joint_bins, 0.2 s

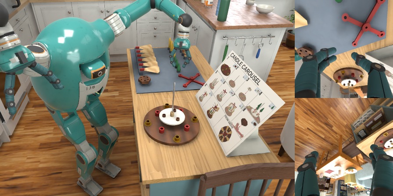R joints 97 127 -39 124 122 -93 -57, 334 -387 339, 34 0 -94, 0 100 0, 126, tips 0 -75 146, 12 74 147, -12 74 147. L joints 136 112 -119 116 -69 72 40, 399 391 129, 7 -21 -97, 96 28 1, 37, tips 0 27 145, 12 -27 146, -12 -26 147. Torso joints 426. Base. Camera 901 -633 728, -46 66 -60, 82 58 1

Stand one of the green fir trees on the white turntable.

128 128 128 128 128 128 128 255 128 128 128 128 128 128 128 128 128 119 150 133 119 122 142 95 74 128 128 128 128 128 128 128 128 128 128 128 128 128
